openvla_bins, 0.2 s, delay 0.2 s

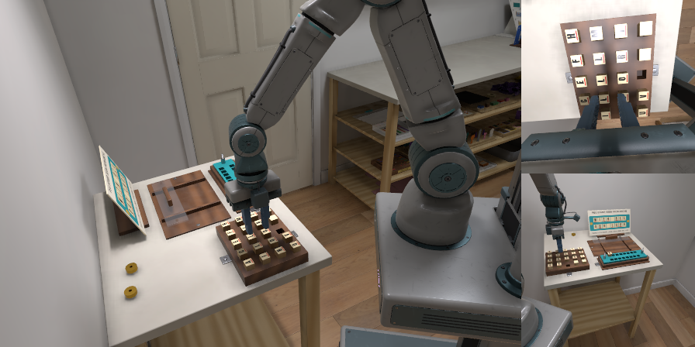R -8 117 838, 8 86 51, 91 -27 31, 29. Base. Camera 615, -8 -86 -51

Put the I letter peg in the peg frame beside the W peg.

131 140 127 128 128 128 67 128 128 128
